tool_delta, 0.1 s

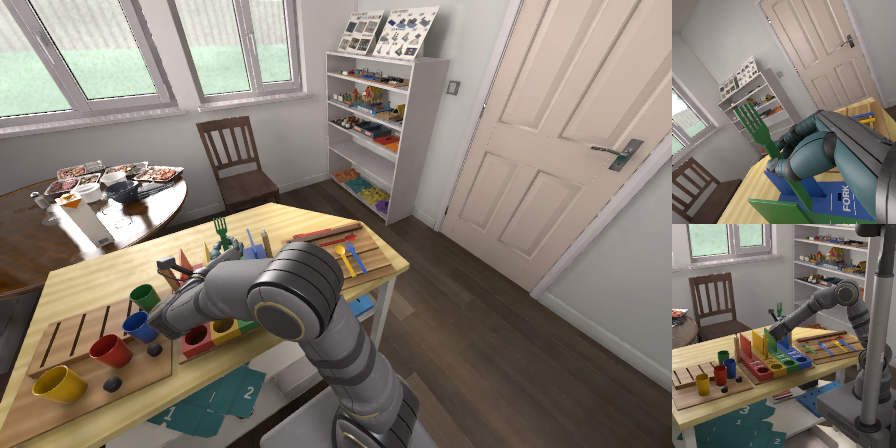R -285 426 445, -45 19 87, 89 -1 46, 9, tips 13 28 105, 17 51 106, 4 49 105. Base. Head -33 39. Camera 661, 0 63 77, 100 0 0

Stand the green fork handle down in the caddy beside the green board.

R458499508501503492491t500507498i500497499m500496498 B500500500
